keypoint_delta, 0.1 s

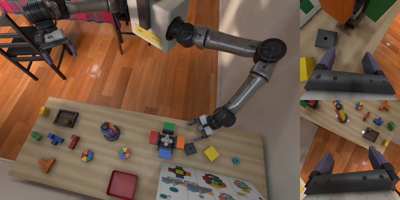R -399 516 461, 18 85 -49, -92 -4 -40, 94. L 187 816 209, -66 73 -18, -27 0 96, 74. Base. Camera 864, -4 90 43, 100 5 0

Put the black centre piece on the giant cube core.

R500500500 L505499483503500491498500508 B500500500
